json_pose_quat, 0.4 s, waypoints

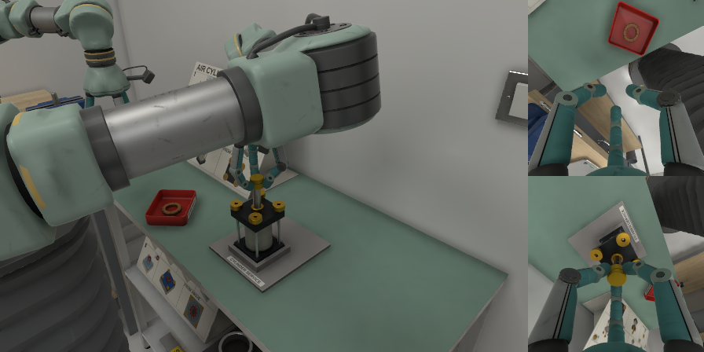R 511 -102 186, 0 0 -100, -44 90 0, 21, tips 0 -17 146, 16 10 146, -17 11 146. L 411 259 219, -1 0 -100, 0 -100 0, 34, tips 0 25 146, 21 -13 147, -22 -13 147. Base. Camera 81 -571 566, 60 63 -50, 71 -70 -3
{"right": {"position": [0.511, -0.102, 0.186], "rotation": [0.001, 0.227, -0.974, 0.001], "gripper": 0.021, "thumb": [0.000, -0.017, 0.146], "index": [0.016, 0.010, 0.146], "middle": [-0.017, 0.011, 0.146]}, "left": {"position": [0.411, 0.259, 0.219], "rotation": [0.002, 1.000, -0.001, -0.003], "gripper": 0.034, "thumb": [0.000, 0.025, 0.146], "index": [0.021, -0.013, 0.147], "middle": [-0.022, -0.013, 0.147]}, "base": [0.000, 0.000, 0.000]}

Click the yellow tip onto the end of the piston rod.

{"right": {"position": [0.511, -0.102, 0.175], "gripper": 0.006, "thumb": [0.000, 0.002, 0.135], "index": [-0.008, -0.005, 0.129], "middle": [0.009, -0.005, 0.129]}, "left": {"position": [0.411, 0.260, 0.219], "thumb": [0.000, 0.025, 0.147], "index": [0.022, -0.013, 0.147]}}
